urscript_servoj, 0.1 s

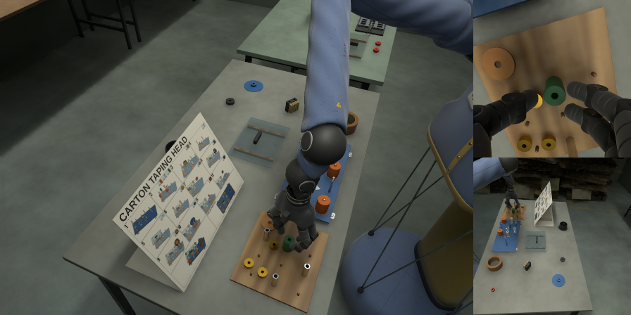R joints 112 -8 -115 94 -60 19 51, 648 263 78, -1 0 -100, -78 62 0, 33, tips 0 -29 176, 15 27 178, -15 27 178. Torso joints 647. Base. Camera 760 756 903, 5 -69 -73, -100 -8 0
servoj([1.9461, -0.1327, -2.0116, 1.6473, -1.0528, 0.3352, 0.8842])
rq_move(200)
set_thumb([0.000, -0.029, 0.176])
set_index([0.015, 0.027, 0.178])
set_middle([-0.015, 0.027, 0.178])
set_torso([0.647])
set_base([0.000, 0.000, 0.0000])

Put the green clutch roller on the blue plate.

servoj([1.9275, -0.1358, -2.0207, 1.6462, -1.0471, 0.3151, 0.8849])
rq_move(211)
set_thumb([0.000, -0.024, 0.175])
set_index([0.015, 0.023, 0.177])
set_middle([-0.015, 0.022, 0.177])
set_base([0.000, 0.000, -0.0002])
